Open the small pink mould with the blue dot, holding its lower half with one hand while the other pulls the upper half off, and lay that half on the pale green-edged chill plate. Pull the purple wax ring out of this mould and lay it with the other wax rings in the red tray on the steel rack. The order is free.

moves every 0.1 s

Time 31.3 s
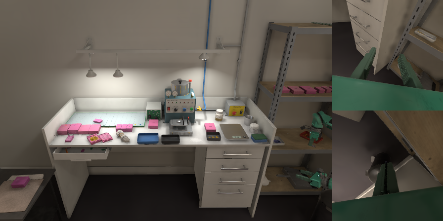C526 R772746593499600499553501585003e819682511 L718755532442528577580500560058e737686406

R541515548501514499500
R542509551501513499500
R541505552501511499500
R541503552501510499500
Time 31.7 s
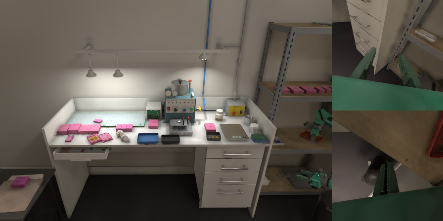C526 R789750614500600500567501574003e810685520 L718755532442528577580500560058e737686406

R541501551501509499500
R542500552500509499500
R541499552500508500500
R539499551501508500500
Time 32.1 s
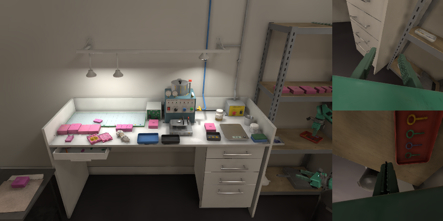C526 R806750635499600499576501565003e807686539 L718755532442528577580500560058e737686406

R537500548501508499500
R530500538501507499500
R521500527501505499500
R511500514
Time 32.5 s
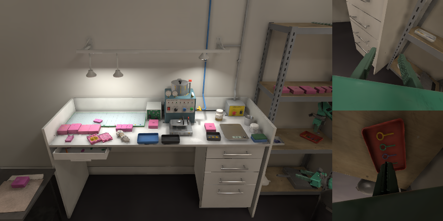C526 R818750650500600500582500558003e809684555 L718755533442528577580500560058e737686406

hold
hold
hold
hold
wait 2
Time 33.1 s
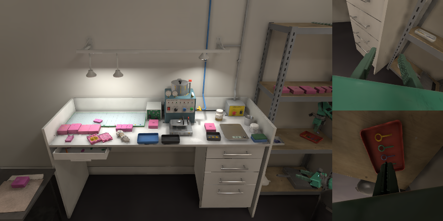C526 R818750650501600500582499558003e809684556 L718755532442528577580500560058e737686406

R500500501
hold
hold
hold
hold
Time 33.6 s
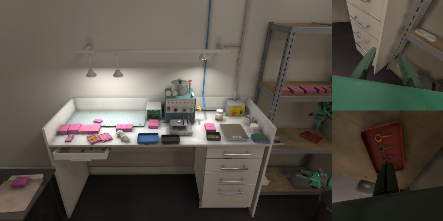C526 R818750650501600500582499558003e810683556 L718755532442528577580500560058e737686406

R491504503503504502500
R482509506506509504500
R474518509509513506500
R471524510511515506500
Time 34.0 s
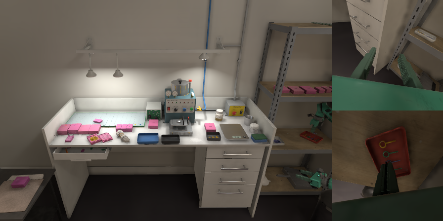C526 R812754653496600508587500549003e809685553 L718755532442528577580500560058e737686406

R479528507508511504500
R490527504504505502500
R498521502502502501500
R500513501
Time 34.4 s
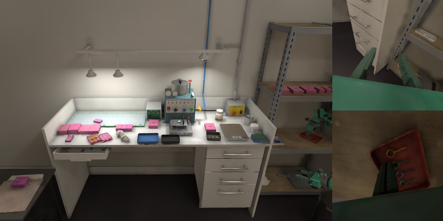C526 R806765655493599516592500539003e808688551 L718755532442528577580500560058e737686406

R500507500
hold
hold
hold
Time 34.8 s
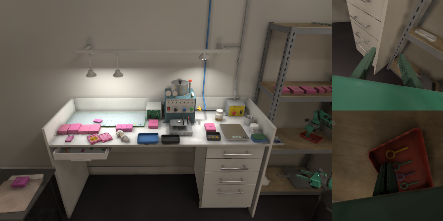C526 R806767655493598516592500539003e808688551 L718755532442528577580500560058e737686406

R500500499500500500510
R500500499500500500504
hold
hold
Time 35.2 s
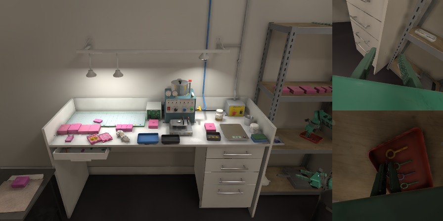C526 R806767655493598516592500539010e808688551 L718755532442528577580500560058e737686406

hold
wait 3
R500493500499500500500
R500484499498500499500
R500472495496500498500
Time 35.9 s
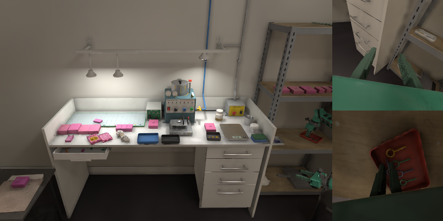C526 R806762654494599514592500539010e808687551 L718755532442528577580500560058e737686406

R498466486494500498540
R494471471494500498500
R490482456495500498500
R487492445495500498500
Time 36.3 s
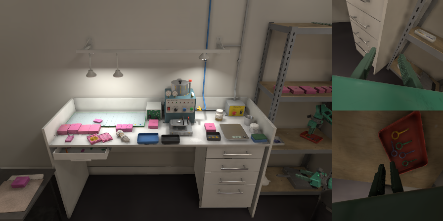C526 R803751641497600508592500539017e807687544 L718755533442528577580500560058e737686406

R487495444495499498500
R488497447495500498500
R489496451496500499500
R491498460497500499500
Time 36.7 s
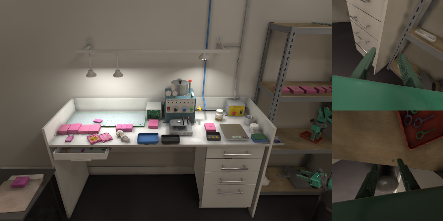C526 R798750620499600502592500539050e808687526 L718755532442528577580500560058e737686406

R493499472497500499500
R496500486
R499499496
hold
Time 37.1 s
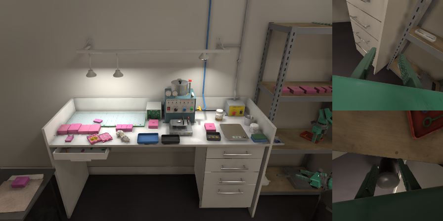C526 R797749614500600500592500539050e809686520 L718755532442528577580500560058e737686406

hold
hold
hold
hold
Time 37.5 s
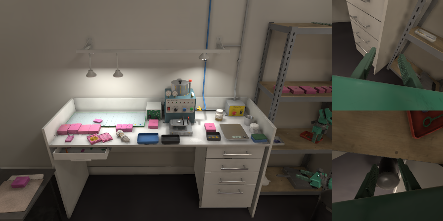C526 R797750614500600500592500539050e809686520 L718755532442528577580500560058e737686406

hold
hold
hold
hold
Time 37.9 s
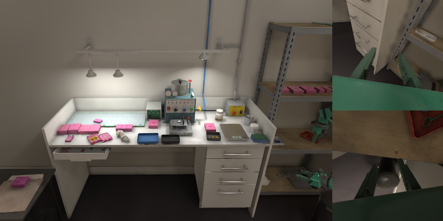C526 R797750614500600500592500539050e809686520 L718755532442528577580500560058e737686406

hold
hold
hold
hold
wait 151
done
